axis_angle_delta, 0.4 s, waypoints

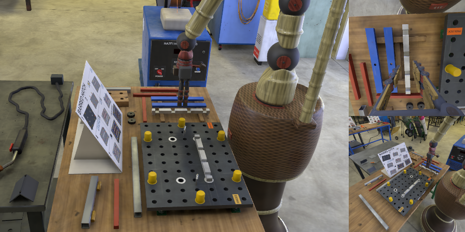R 409 -127 87, -1 0 -100, 0 100 0, 37. Base. Camera 694 1383 933, -14 -84 -52, -99 12 7

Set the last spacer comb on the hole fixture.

position: 0.0 -0.1 -4.5; rotation: -0.75 -0.57 0.32 0.1
base: 0.0 0.0 0.0
